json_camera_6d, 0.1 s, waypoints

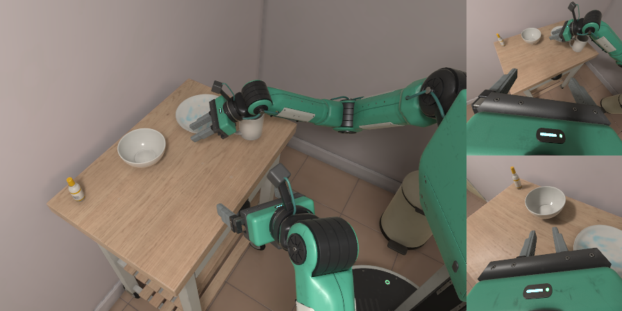R -110 -68 1036, -83 41 38, -15 -81 57, 34. L 34 85 667, -40 -17 90, 90 -23 36, 110. Camera 1743, 0 -64 -77
{"right": {"position": [-0.110, -0.068, 1.036], "rotation": [-0.541, -0.416, -0.731, -0.146, -0.810, 0.568], "gripper": 0.034}, "left": {"position": [0.034, 0.085, 0.667], "rotation": [-0.146, -0.959, -0.242, 0.904, -0.229, 0.362], "gripper": 0.110}}

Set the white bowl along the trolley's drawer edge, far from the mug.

{"right": {"position": [-0.200, -0.023, 1.012], "rotation": [-0.520, -0.384, -0.763, -0.187, -0.820, 0.541], "gripper": 0.034}, "left": {"position": [0.034, 0.085, 0.667], "rotation": [-0.144, -0.959, -0.244, 0.904, -0.228, 0.362], "gripper": 0.110}}
